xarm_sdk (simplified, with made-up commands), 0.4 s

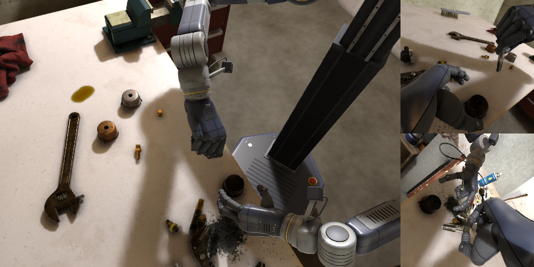R 486 -209 129, 35 2 -94, 36 92 16, 2, tips 18 34 107, 18 56 109, 6 45 62, -10 43 56, -22 42 51. L 494 -84 69, -55 -57 -61, -72 70 0, 82, tips 15 2 124, 24 -95 125, 6 -95 125, -10 -40 66, -21 -39 59. Camera 796 -78 773, -47 -22 -86, -54 84 8
right.set_servo_cartesian([486.0, -208.8, 128.6, 170.6, 18.1, 155.4])
right.set_gripper_position(15)
right.move_thumb(17.7, 33.6, 106.8)
right.move_index(18.4, 56.1, 108.9)
right.move_middle(6.5, 44.6, 62.4)
right.move_ring(-9.8, 42.7, 56.1)
right.move_little(-21.9, 41.9, 51.3)
left.set_servo_cartesian([494.1, -84.1, 69.0, -180.0, -52.3, -134.1])
left.set_gripper_position(729)
left.move_thumb(14.8, 1.8, 124.4)
left.move_index(23.7, -95.4, 125.3)
left.move_middle(6.2, -95.5, 125.5)
left.move_ring(-9.6, -39.8, 66.2)
left.move_little(-21.4, -38.9, 59.5)

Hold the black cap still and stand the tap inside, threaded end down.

right.set_servo_cartesian([479.4, -181.9, 125.1, 171.3, 24.8, 172.3])
right.set_gripper_position(4)
right.move_thumb(18.7, 43.6, 101.5)
right.move_index(20.5, 45.9, 102.4)
right.move_middle(6.5, 44.7, 62.4)
right.move_ring(-9.9, 42.2, 56.5)
right.move_little(-21.6, 41.9, 51.4)
left.set_servo_cartesian([494.7, -83.0, 67.6, -180.1, -51.8, -134.8])
left.move_thumb(14.8, 2.0, 124.4)
left.move_index(23.7, -95.0, 125.9)
left.move_middle(6.2, -95.0, 125.5)
left.move_ring(-9.6, -39.7, 66.2)
